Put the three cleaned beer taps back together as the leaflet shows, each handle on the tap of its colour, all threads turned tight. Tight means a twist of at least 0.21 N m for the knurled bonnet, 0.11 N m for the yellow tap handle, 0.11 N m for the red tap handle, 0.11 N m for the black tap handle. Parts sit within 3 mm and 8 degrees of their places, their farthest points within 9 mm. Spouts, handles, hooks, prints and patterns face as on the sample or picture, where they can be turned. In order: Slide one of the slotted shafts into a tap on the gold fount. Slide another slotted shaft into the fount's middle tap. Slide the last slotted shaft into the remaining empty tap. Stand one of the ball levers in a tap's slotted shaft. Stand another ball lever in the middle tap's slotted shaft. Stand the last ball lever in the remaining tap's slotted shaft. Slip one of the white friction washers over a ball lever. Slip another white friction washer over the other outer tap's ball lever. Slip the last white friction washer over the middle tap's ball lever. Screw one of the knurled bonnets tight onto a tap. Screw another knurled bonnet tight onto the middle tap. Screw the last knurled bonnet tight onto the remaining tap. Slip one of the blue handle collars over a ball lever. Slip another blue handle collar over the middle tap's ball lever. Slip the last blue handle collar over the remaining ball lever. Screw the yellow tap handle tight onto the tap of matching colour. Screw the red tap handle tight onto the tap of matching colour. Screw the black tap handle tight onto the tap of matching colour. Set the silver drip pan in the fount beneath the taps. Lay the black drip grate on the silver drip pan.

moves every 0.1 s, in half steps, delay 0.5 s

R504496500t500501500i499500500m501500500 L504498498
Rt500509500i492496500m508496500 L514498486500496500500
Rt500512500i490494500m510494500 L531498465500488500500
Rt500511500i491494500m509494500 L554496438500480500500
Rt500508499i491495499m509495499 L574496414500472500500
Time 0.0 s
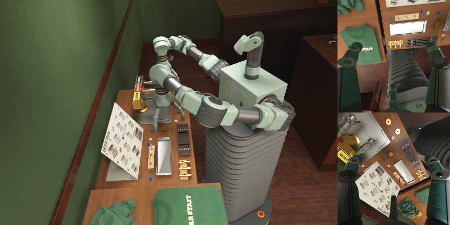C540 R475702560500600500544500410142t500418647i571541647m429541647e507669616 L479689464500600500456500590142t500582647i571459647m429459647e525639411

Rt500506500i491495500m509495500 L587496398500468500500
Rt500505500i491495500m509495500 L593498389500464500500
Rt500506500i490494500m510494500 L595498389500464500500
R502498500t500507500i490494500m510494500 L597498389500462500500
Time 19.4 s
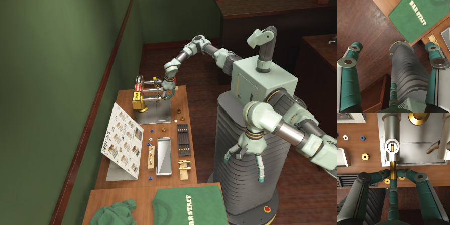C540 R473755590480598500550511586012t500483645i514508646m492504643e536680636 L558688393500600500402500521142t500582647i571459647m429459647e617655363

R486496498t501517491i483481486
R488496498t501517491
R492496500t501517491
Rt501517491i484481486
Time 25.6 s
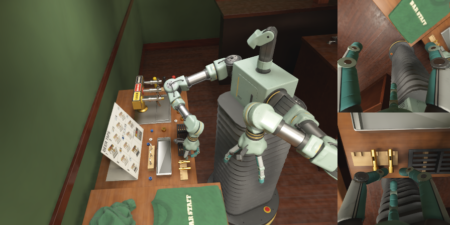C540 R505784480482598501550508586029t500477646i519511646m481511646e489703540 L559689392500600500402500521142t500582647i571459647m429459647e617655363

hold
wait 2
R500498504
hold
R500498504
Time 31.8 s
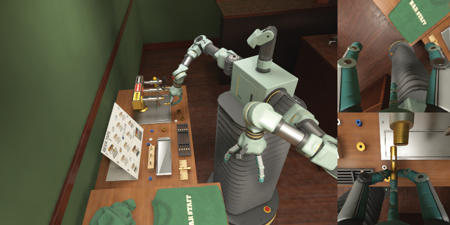C540 R484765590476597499547512587012t500484646i514508646m492505643e543681639 L559688393500600500402500521142t500582647i571459647m429459647e617655363

R497484532
hold
hold
hold
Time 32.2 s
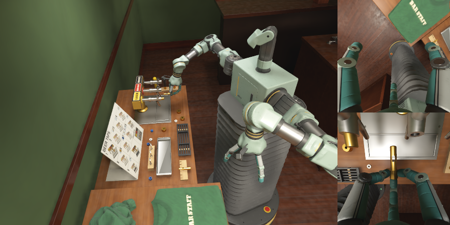C540 R484758610475597499547513588012t500484646i514508646m492504643e558682643 L559688393500600500402500521142t500582647i571459647m429459647e617655363

R502496500
hold
Rt501517490i482482486m508495495
hold
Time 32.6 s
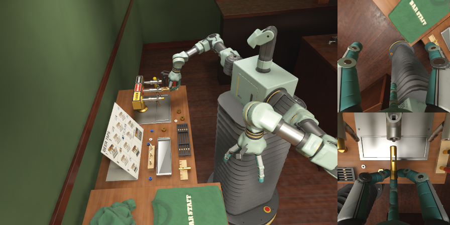C540 R483755618475597499546513588012t500484646i514508646m492504643e561682644 L558688393500600500402500521142t500582647i571459647m429459647e617655363

hold
Rt501517492i483483487m508496496
hold
R502496496
Rt501518490i482482486m507496496
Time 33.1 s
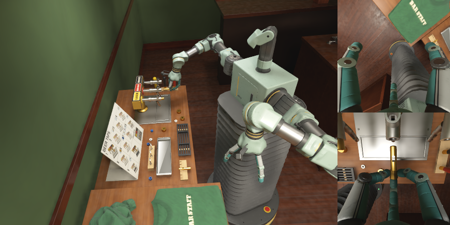C540 R483755618475597499546513588012t500484646i514508646m492504643e562682644 L558688393500600500402500521142t500582647i571459647m429459647e617655363

hold
R504496498
Rt501517491i483482487
hold
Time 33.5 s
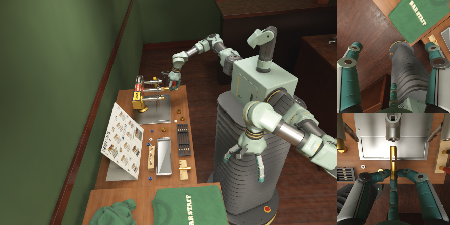C540 R483755618475597499546513588012t500484646i514508646m492505643e561682644 L558688393500600500402500521142t500582647i571459647m429459647e617655363

hold
R500496500500502500500
R494496500500502496500
R490494500502504494500
R486494498502504492500
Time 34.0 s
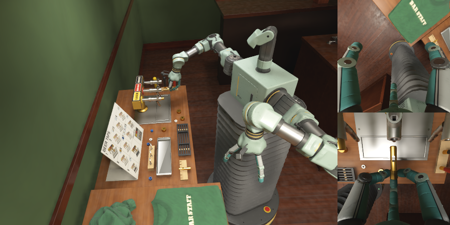C540 R483755617475597499546513588012t500484646i514508646m492505643e561682644 L558688393500600500402500521142t500582647i571459647m429459647e617655363

R486494498502504494500
R486496498t501517491m506496497
R488496498
R488496500
R488496500
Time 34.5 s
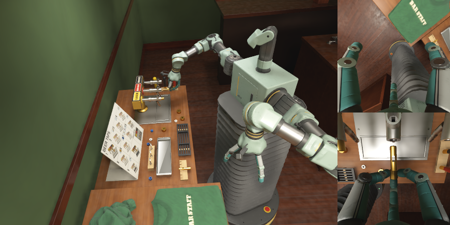C540 R482755617476597500548512587012t500484646i514508646m492505643e560682643 L559688393500600500402500521142t500582647i571459647m429459647e617655363

R486496500
R486496498t501517491
R486496498t501517491m505496497
R488496498t501517491
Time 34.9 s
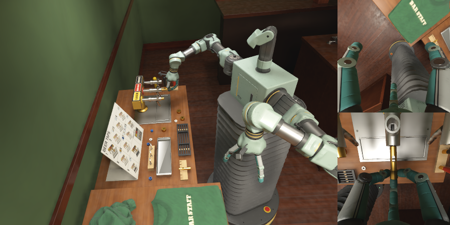C540 R479755617479598501549510586012t500484646i514508646m492505644e556681643 L558688393500600500402500521142t500582647i571459647m429459647e617655363

R488496498t501517491
R488496498t501517491
R488496500t501517491
R486496500t501517491
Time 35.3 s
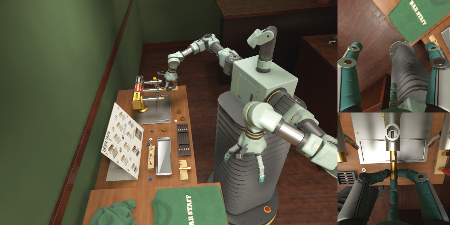C540 R477755617479598501549510586012t500484646i514508646m492505644e553681642 L559688393500600500402500521142t500582647i571459647m429459647e617655363

R486496500t501517491
R486496498t501517490i483482486
R488496498t501517490
R488496500t501517490
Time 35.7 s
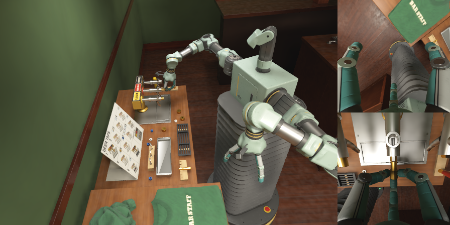C540 R474755617479598501549510586012t500484646i514508646m491505644e550681641 L558688393500600500402500521142t500582647i571459647m429459647e617655363

R488496500t501517491
R488496500t501517491m504496497
R486496498t501517491
R486496498t501517491
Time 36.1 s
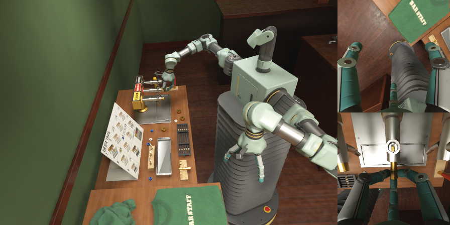C540 R472755617479598501549510586012t500484646i514508646m491505644e549680641 L558688393500600500402500521142t500582647i571459647m429459647e617655363

R486496498t501517491
R490496500t501517491m504497498
Rt502517491
Rt502517491
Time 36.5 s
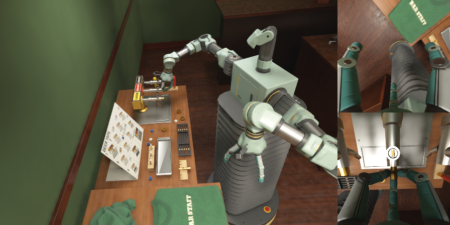C540 R469755617479598501549510586012t500484646i514508646m491505644e546680640 L558688393500600500402500521142t500582647i571459647m429459647e617655363

Rt502517491
Rt502517491
Rt502517491
Rt501512494i487488491m503498498
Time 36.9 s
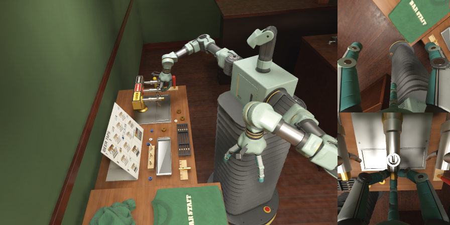C540 R467755617479598501549510586012t500484646i514508646m491505643e544680639 L558688393500600500402500521142t500582647i571459647m429459647e617655363

Rt500504499i496496498m501499500
Rt500499500i501500500m499500500
Rt500498500i502501500m498501500
Rt500496500i503501500m497502500
Ri503501500m497502500
Rt500496500
Ri501500500
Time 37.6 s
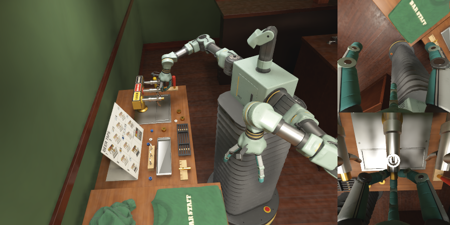C540 R467755617479598501549510586014t500483646i514509646m491505644e544680639 L559688393500600500402500521142t500582647i571459647m429459647e617655363

hold
Rt500497500
hold
Rt500499500
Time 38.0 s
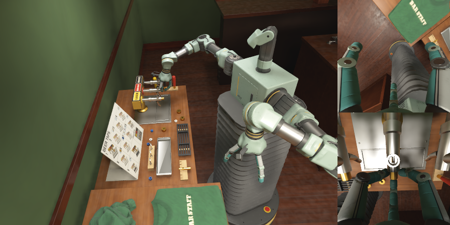C540 R467755617479598501549510586020t500481646i518511646m487507644e544680639 L558688393500600500402500521142t500582647i571459647m429459647e617655363

hold
Ri500499499
Rt500501500
hold
Rt500502500
R508484500
R518462500
R528440485t500502500
R537428463m497501500e522502505
R538436429500500498500t500499501i501501501m495503502e506502502
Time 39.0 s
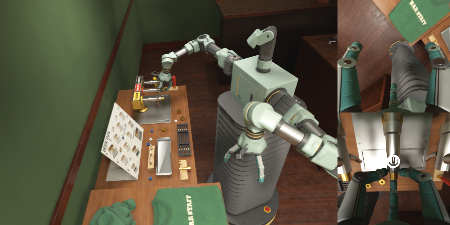C540 R467755617479598501549510586023t500477646i518511645m487507644e544680639 L559688393500600500402500521142t500582647i571459647m429459647e617655363

R533456395m495503502e480500493
R529478371m496503502
R526496359t500499500m497502501
R524506355t500499500
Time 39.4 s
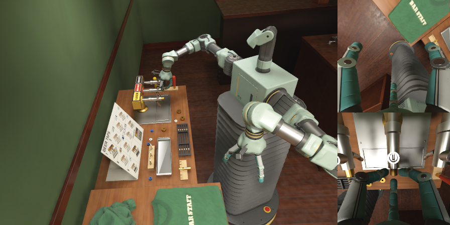C540 R468751617479598501549510586022t500479646i518510645m487507644e546680640 L558688393500600500402500521142t500582647i571459647m429459647e617655363

R526514355
R526520355
R526524355498498498500
R526526357e386494429
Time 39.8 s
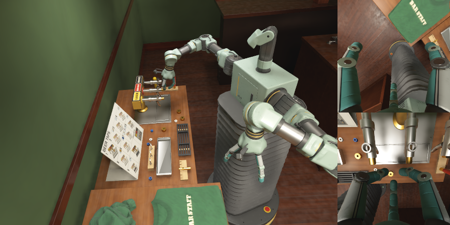C540 R474743603479598501549510586027t500478647i519511646m482510646e545680640 L559688393500600500402500521142t500582647i571459647m429459647e617655363

R526528357e384498415
R528532359e383500403 L502498500
R528534359
R528536361
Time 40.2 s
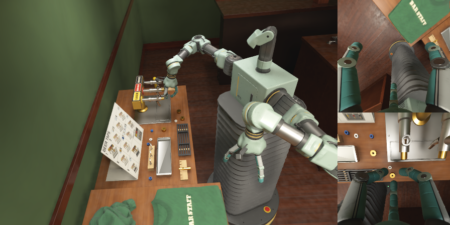C540 R478745579480598501549509586029t500477647i519511646m480511646e532678634 L558688393500600500402500521142t500582647i571459647m429459647e617655363

R530536361
R530540361
R532540363498500498500
R534542363
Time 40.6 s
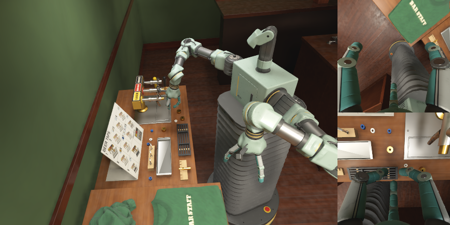C540 R482751553481598501549509587029t500477647i519511646m480511646e510678617 L558689393500600500402500521142t500582647i571459647m429459647e617655363

R534544363
R536546365
R536548367500498500500
R538550369
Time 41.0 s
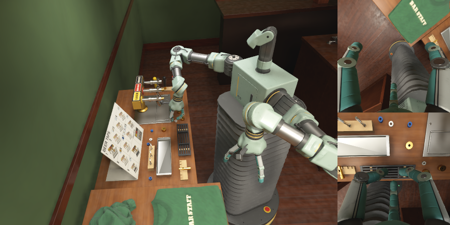C540 R486756533481598501549509587029t500477647i519511646m480511646e498681601 L558688393500600500402500521142t500582647i571459647m429459647e617655363

R538552369
R541554371
R541556373498500498500
R539554385
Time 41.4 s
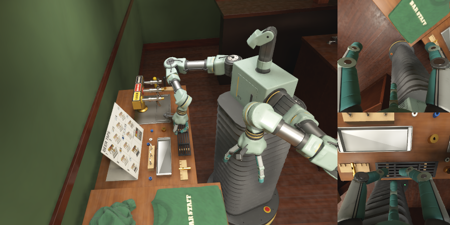C540 R492764511482598500549509587029t500477647i519511646m480511646e488689577 L559689393500600500402500521142t500582647i571459647m429459647e617655363

R537552399
R530546421498498500500
R523538445
R515526468
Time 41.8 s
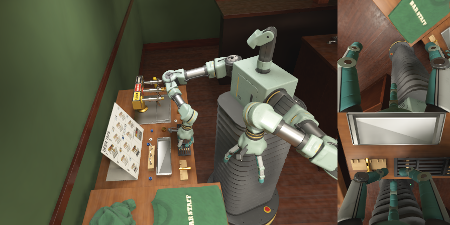C540 R498772489482598501548508587029t500477647i519511646m480511646e486697553 L559689392500600500402500521142t500582647i571459647m429459647e617655363

hold
R504504496
hold
hold
